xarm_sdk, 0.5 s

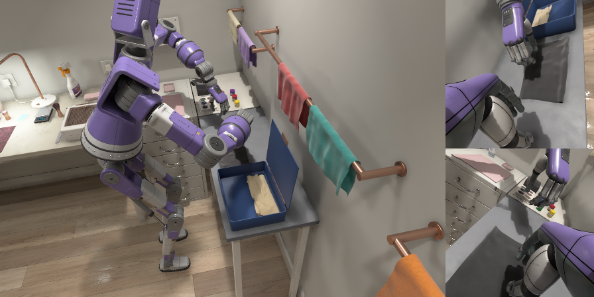R 413 20 793, -7 0 -100, 0 100 0, 36, tips 15 21 125, 21 72 125, 4 72 125, -12 73 122. L 367 215 838, -10 9 -99, -66 73 14, 36, tips 15 -21 125, 21 -72 125, 4 -72 126, -13 -73 122. Base. Camera 232 -1137 1757, 8 75 -65, 99 -16 -6
right.set_servo_cartesian([413.4, 19.8, 793.4, 179.9, -3.9, -179.8])
right.set_gripper_position(322)
right.move_thumb(14.8, 21.0, 124.6)
right.move_index(20.9, 72.4, 125.2)
right.move_middle(3.8, 72.4, 125.3)
right.move_ring(-12.4, 72.9, 121.7)
left.set_servo_cartesian([366.6, 215.1, 837.6, 172.1, -0.6, -137.8])
left.set_gripper_position(316)
left.move_thumb(15.1, -21.4, 124.6)
left.move_index(20.7, -71.8, 125.2)
left.move_middle(3.7, -72.4, 125.7)
left.move_ring(-12.7, -72.7, 121.8)
base.move(0.0, 0.0, 0.0)

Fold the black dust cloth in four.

right.set_servo_cartesian([398.6, 16.9, 759.8, 179.9, -3.9, -179.8])
right.set_gripper_position(321)
right.move_thumb(14.8, 21.1, 124.6)
right.move_ring(-12.4, 73.1, 121.8)
left.set_gripper_position(315)
left.move_thumb(15.2, -21.5, 124.6)
base.move(0.0, -0.1, 0.0)
